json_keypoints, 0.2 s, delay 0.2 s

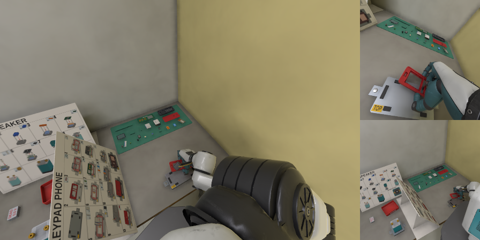R 272 -327 26, 11 19 -98, 87 -49 0, 31, tips 16 15 108, 16 79 108, 6 44 68, -10 41 61, -21 40 55. Base. Head -48 45. Camera 43 -64 703, 47 -52 -71, -74 -67 0
{"arm": {"points": [259.0, -349.6, 143.2, 249.8, -314.4, 26.0, 294.4, -339.3, 26.2], "thumb": [15.7, 15.0, 108.2], "index": [15.8, 78.5, 107.8], "middle": [5.9, 43.7, 68.3], "ring": [-9.8, 40.9, 60.9], "little": [-21.4, 40.3, 55.2]}, "base": [0.0, 0.0, 0.000], "head": [-0.838, 0.785]}

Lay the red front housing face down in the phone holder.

{"arm": {"points": [234.7, -325.0, 135.4, 220.3, -291.5, 18.6, 265.2, -306.7, 18.3], "thumb": [15.8, 17.1, 107.8], "index": [15.8, 76.2, 107.4], "middle": [5.9, 43.6, 69.0], "ring": [-9.9, 41.1, 61.5], "little": [-21.4, 40.0, 55.5]}, "base": [0.0, 0.0, -0.001]}
